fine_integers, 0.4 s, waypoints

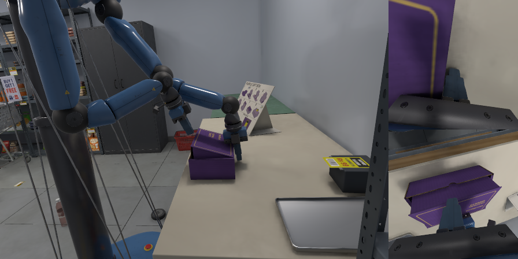R 390 21 962, 34 20 -92, 5 97 23, 0. L 587 40 827, 12 -2 -99, 98 -13 12, 0. Base. Camera 469 -842 1222, -7 96 -28, 99 4 -9
39019,2135,96207,1321,27858,3087,0,58679,3972,82696,22897,20088,1234,0,0,0,0

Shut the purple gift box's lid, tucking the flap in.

41560,1154,92028,1244,27062,1904,3,58645,4072,81959,22805,20021,1388,4,-5,4,0
